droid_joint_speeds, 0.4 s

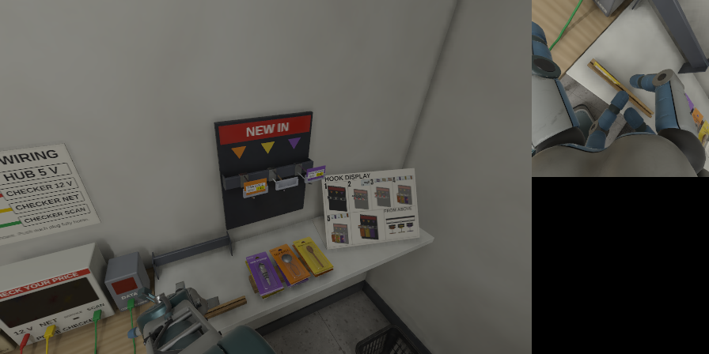R joints -95 55 1 136 9 10 102, 384 382 100, 50 22 -83, 41 -91 0, 128, tips 0 -126 136, 34 0 157, 0 21 125, 6 0 145. Torso joints 581. Base. Camera 30 165 728, 87 1 -50, 1 -100 0

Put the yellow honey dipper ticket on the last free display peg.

[-0.09, -0.13, 0.21, -0.09, 0.10, -0.06, 0.17, 0.20, 0.000, 0.000, 0.000, 0.000, 0.000, 0.000, 0.000, 0.000, 0.000, 0.000, 0.000, 0.000, 0.000, 0.000, 0.000, 0.000]
